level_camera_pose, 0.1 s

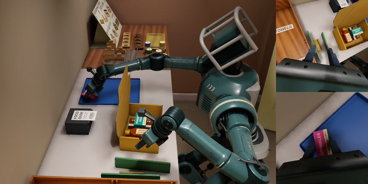R -283 981 1471, -46 84 28, 53 1 85, 44. L 14 781 853, -45 82 36, 62 0 78, 41. Base. Camera 1005, 0 55 84, 100 1 0
R429745618454584528553501585044 L503695463455582536562500578041 B500500500

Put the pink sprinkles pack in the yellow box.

R429742618454584528553501585041
